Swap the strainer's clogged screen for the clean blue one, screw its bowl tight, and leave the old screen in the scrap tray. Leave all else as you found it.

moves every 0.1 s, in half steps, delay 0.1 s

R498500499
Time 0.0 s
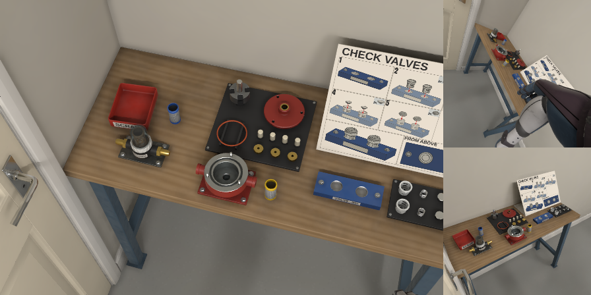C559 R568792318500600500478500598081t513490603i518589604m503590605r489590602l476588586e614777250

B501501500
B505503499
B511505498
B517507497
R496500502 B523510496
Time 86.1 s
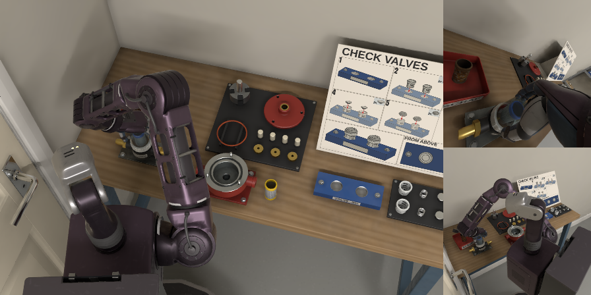C559 R428836455500600500592500540057t512505605i517576606m503574606r489568602l477571592e457752425

R499498497500394500500t500502500i500495500m500497500r500502500l500502500
R498498496500396500500e588500503
R499500497499396502500
R501500498499396502500
R501500498500398500500
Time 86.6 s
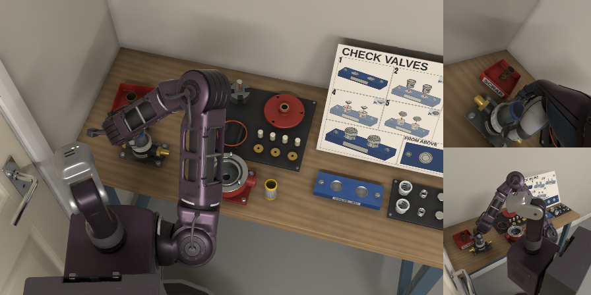C559 R428836454500600500519500598054t512506605i518572605m503573605r489573602l477575592e478751425

R500500500500398500500e606540495
R500500500499400502500e604556499
R502500501499410502500e580546496
R502500501499418502500
R498500503500426500500e530522497
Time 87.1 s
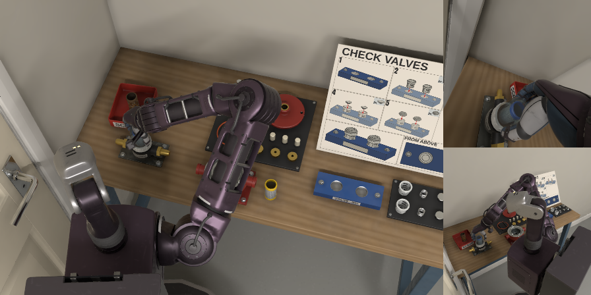C559 R429836454501600499429501570053t512506605i518572605m503573605r489573602l477575592e502761424

R497498505502434501500e538554511
R499500502501434503500
R502500501499424502500
R500500500500412500500
R497500498500402500500
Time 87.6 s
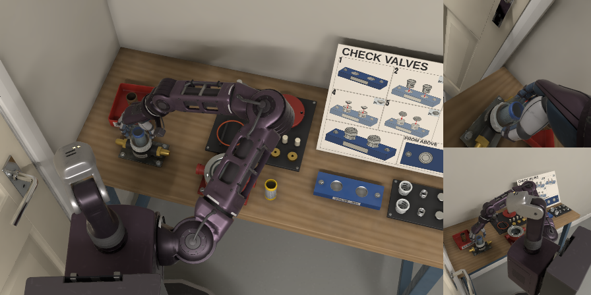C559 R429836455500600500402500519053t512506605i518572605m503573605r489573602l477575592e511775427

R496500500500396500500e459558540
R497500501500394500500
R498500499500394500500e425514538
R497500498500418500500e433484524
R497500498503458499500
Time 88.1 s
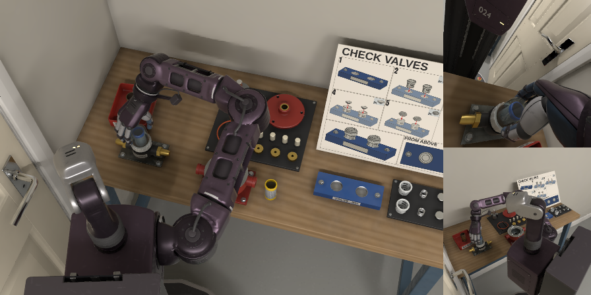C559 R429836455499600499431499427053t512506605i518572605m503573605r489573602l477575592e500789437

hold
hold
hold
Rt500512500i500489500m500488500r500488500l500489500
R497498498500504500500e498490499
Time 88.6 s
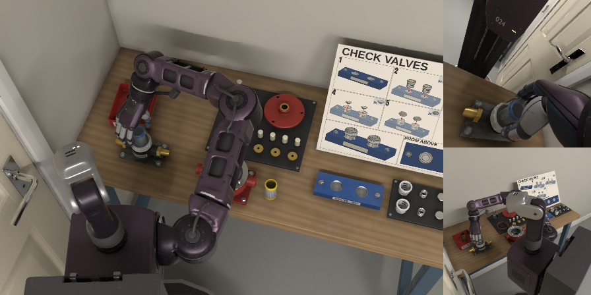C559 R429836455500600500439500421053t513507605i517572605m503572605r489573602l477574592e495787439

R498498499500508500500t500511500i500489500m500489500r500489500l500491499
R498498499501516498500t501507499i500497499m500500499r500499500l500500499
R500500500501548498500t502522495i499490498m500497498r500502500
R500500500500584500500t504536488i499483496m500493497e559476469
R499500497500602500500i499481496m500491497
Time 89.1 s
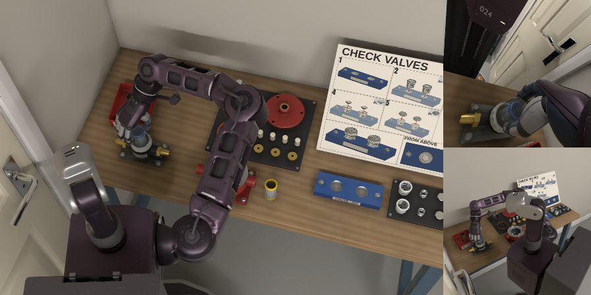C559 R429836455501600500426501433041t512513605i518567605m503567606r489562602l477565592e499785437

R498500496500606500500t504536486i499475494m500485496r500496500l500496500e547440454
R495498497500604500500t504535487
R495498497502600501500e479384450
R495498497501574503500m501486497
R496498500499544502500
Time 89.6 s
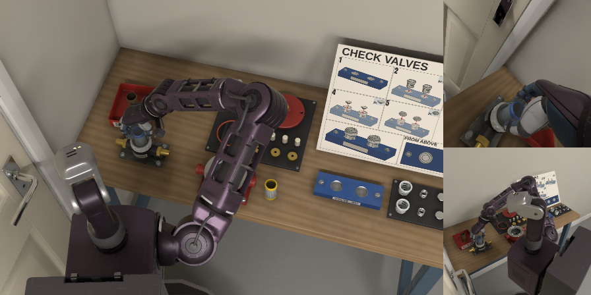C559 R429836454501600501403500526039t512515605i518567605m502566605r489559602l477561591e506765425

R496498500499532502500
R497500501500528500500t505534488i499478495m501487497
R497500501501528498500t504533488m501488497e452456482
R497500498501528498500t504532489i498479496e476478490
R497500498498526499500
